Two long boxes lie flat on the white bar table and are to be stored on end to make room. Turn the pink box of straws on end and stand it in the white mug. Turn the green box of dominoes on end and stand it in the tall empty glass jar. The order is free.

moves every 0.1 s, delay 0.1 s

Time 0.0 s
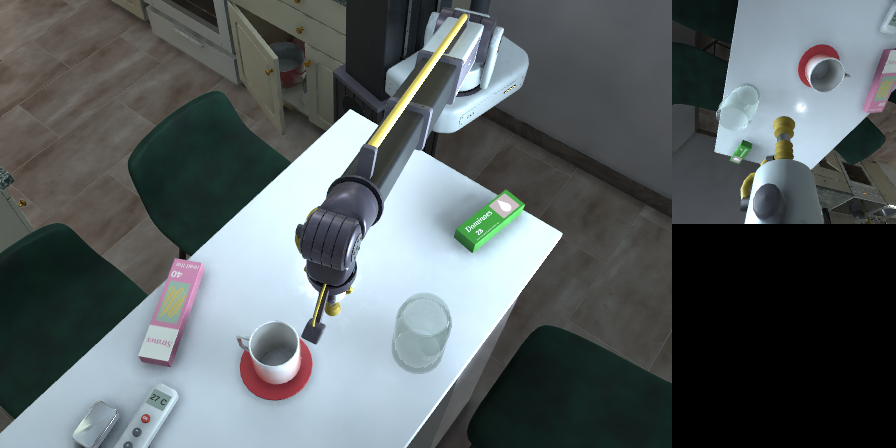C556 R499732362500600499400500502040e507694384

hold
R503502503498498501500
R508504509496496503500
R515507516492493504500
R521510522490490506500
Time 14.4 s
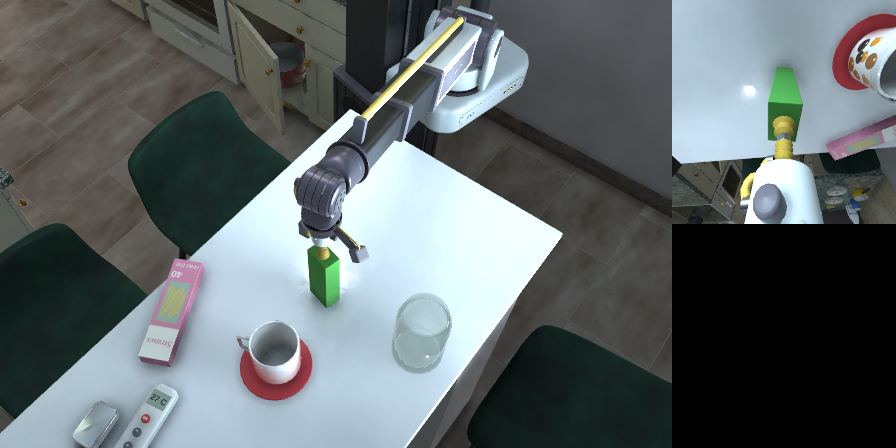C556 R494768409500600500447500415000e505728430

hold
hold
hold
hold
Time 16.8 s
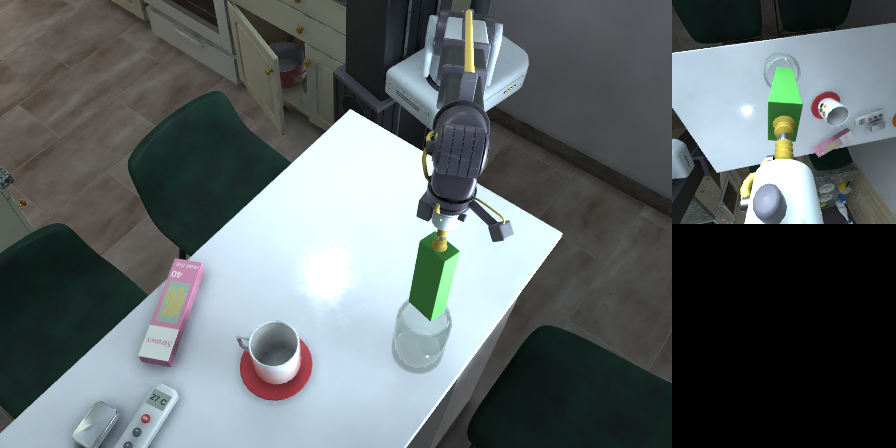C556 R541724385497599485447485416000e546688415

R500499500500500500500
hold
hold
R499507497502500500500
R497516494504500499500
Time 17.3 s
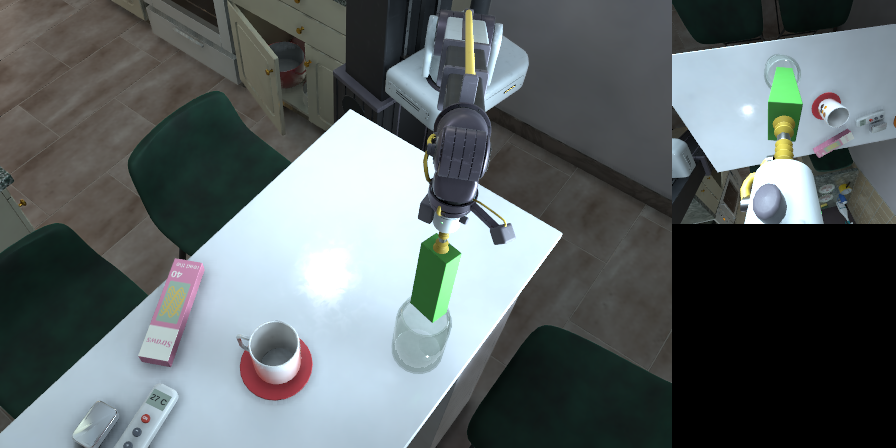C556 R541724385497599485447486416000e547688413

R496523490505500499500
R497527489506500499500
R498533489507500499500
R498540489508500498500
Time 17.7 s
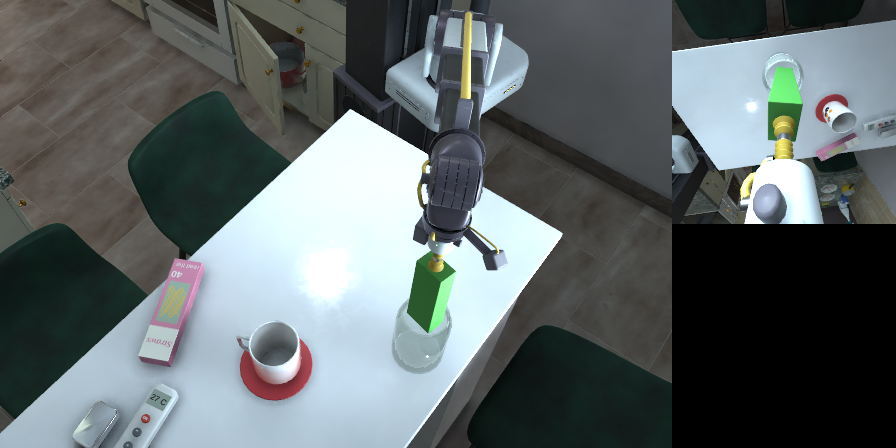C556 R540733381498600493447493415000e545695407

R498546492506500498500
R499547496503500499500
R500544500501500500500
R500540500
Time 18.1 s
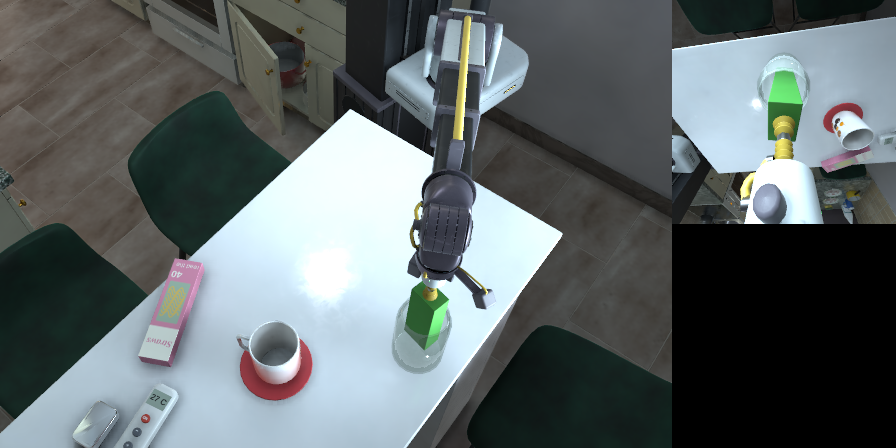C556 R539752378500600500447500415000e544711401

R500532500
R500526500
R500518500
R500512500
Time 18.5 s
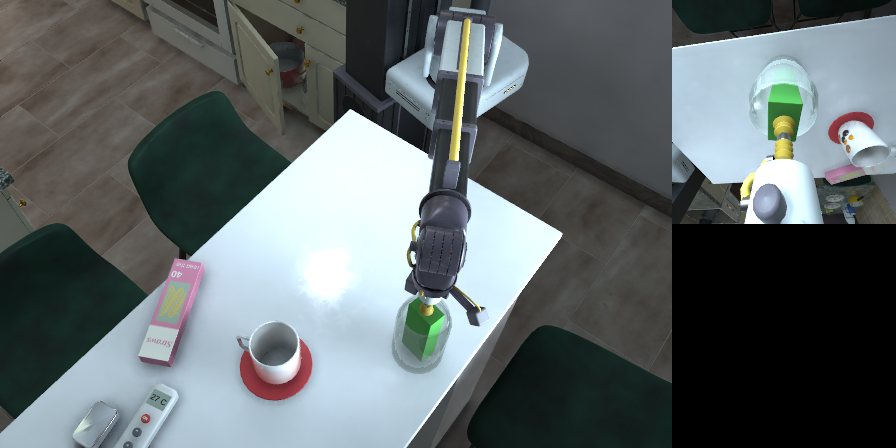C556 R539765378500600500447500415000e544723401

R500508500
R500505500
R500503500
hold
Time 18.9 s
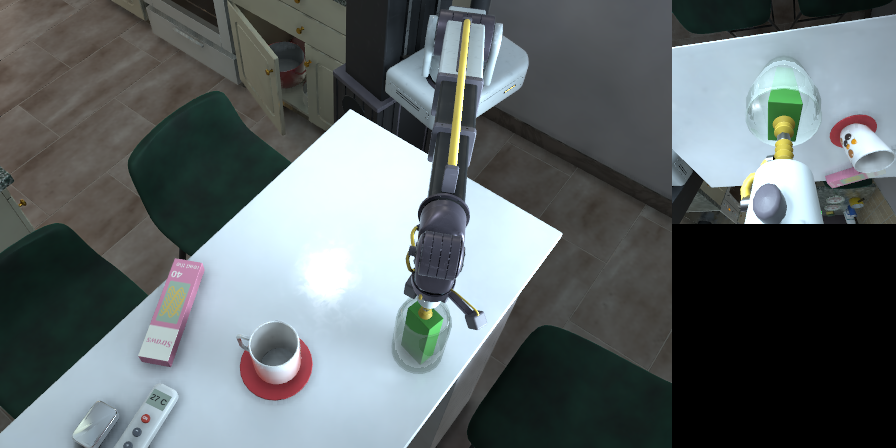C556 R539767378500600500447500415000e544727401

hold
R500502500500500500530
hold
hold
hold
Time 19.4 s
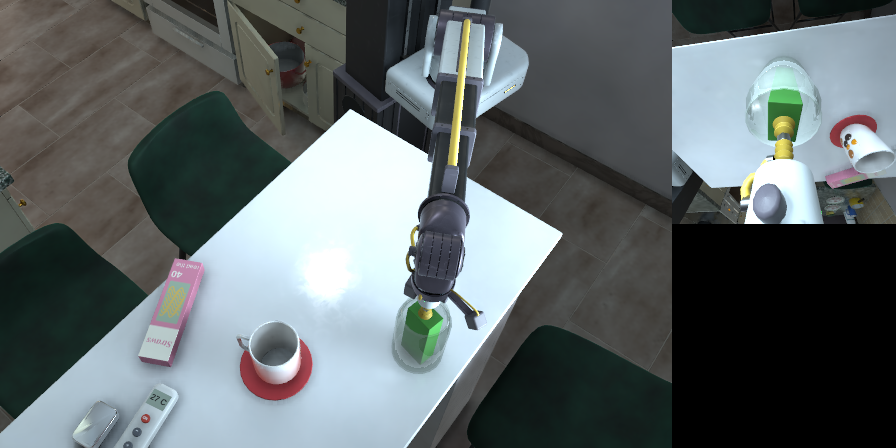C556 R539768378500600500447500415040e544727402

hold
R501500500
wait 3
R494493500497500501500
R486486501493500502500
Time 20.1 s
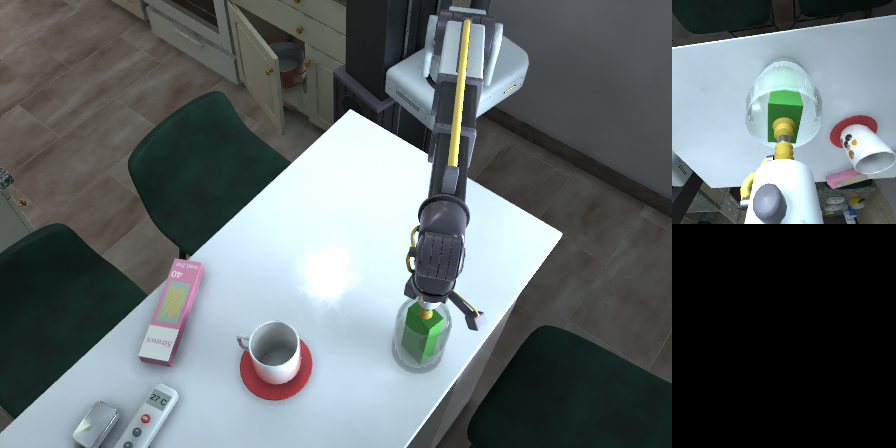C556 R539768378500600500447500415040e544727402

R474481503488500504500
R464484504485499505500
R453490505484500506500
R446498505484500507500
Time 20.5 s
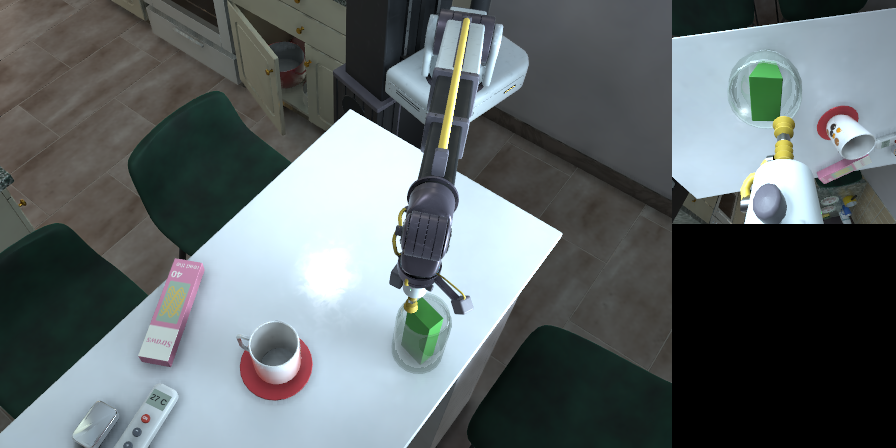C556 R530762379496599486448486416040e538723409

R443504506486500507500
R443508506488500507500
R444509505491500506500
R444510505493500506500
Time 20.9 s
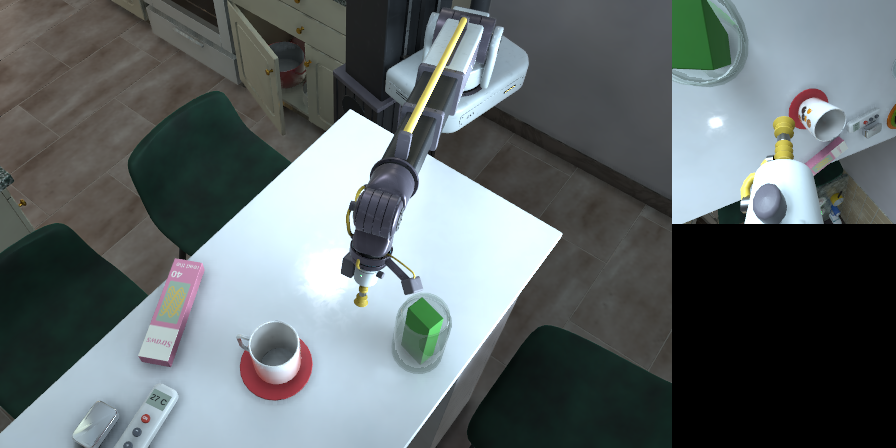C556 R508763381487593467450465421040e522726419

R444510505496500505500
R444511506
R445512505501500502500
R445512505502501502500
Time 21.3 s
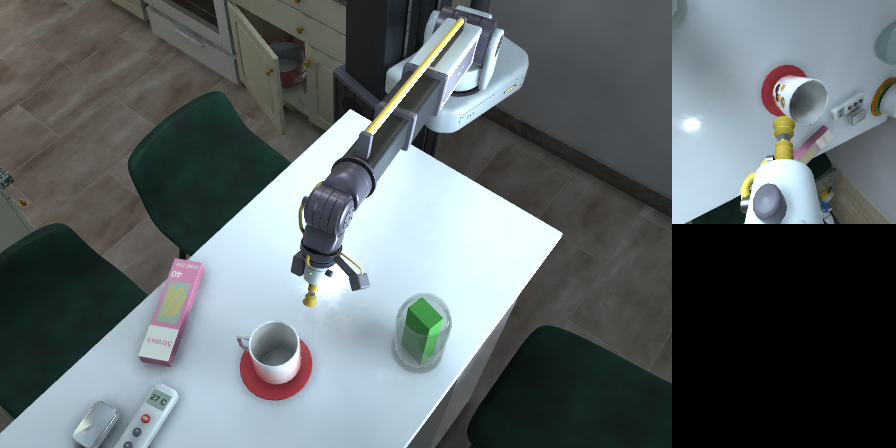C556 R486767383482590461453457423040e505731423

R444513505504501502500
R446513506505500501500
R446514506506500499500
R445514506508500498500
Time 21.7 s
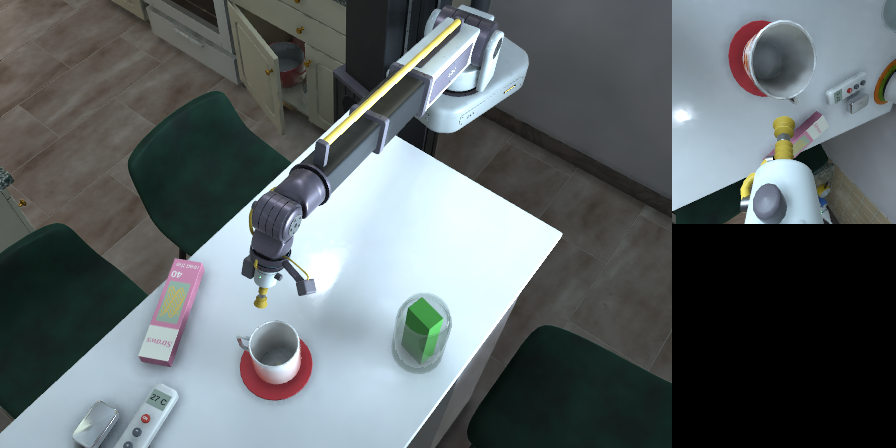C556 R464772385480591465453459422040e486734422

R445515505510500496500
R445516505511500494500
R447517505512500493500
R448519505514500492500
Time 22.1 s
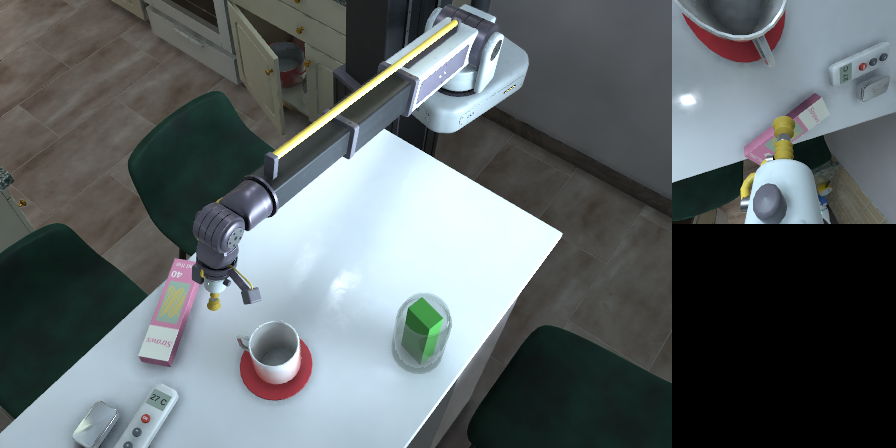C556 R442778387485596477451472417040e463737418

R453524504513500492500
R460527504511500493500
R471529503508500494500
R483528502506500496500
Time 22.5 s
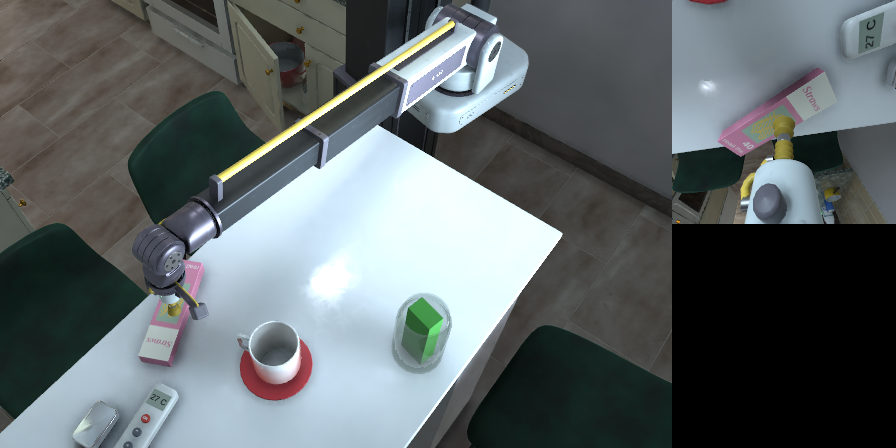C556 R422787389495600494450492414040e441743411

R491524501504500497500
R494518501
R496509500501500499500
R499503500
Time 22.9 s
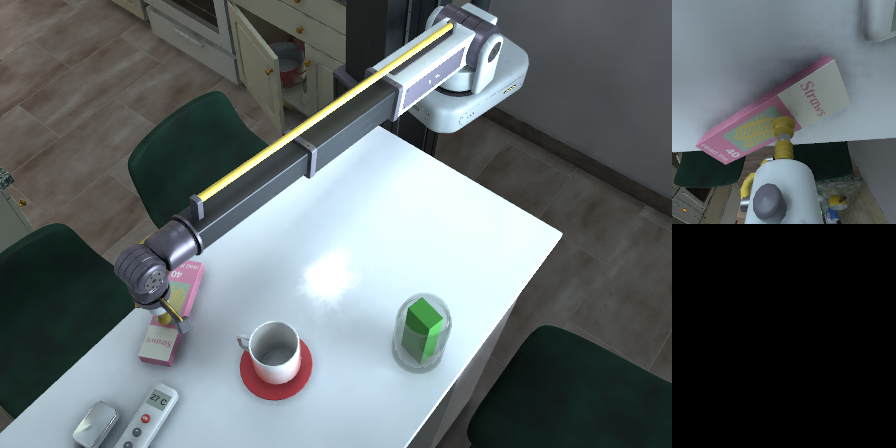C556 R417797389500600500449500414040e433752408

hold
hold
hold
R500500500500500500460
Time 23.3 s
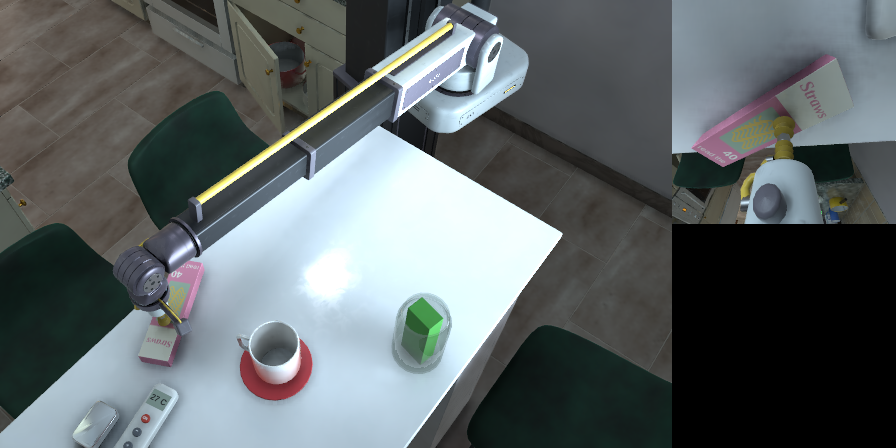C556 R417798389500600500449500414040e433753408

R500502500
R501504500
R501506500
R501506500
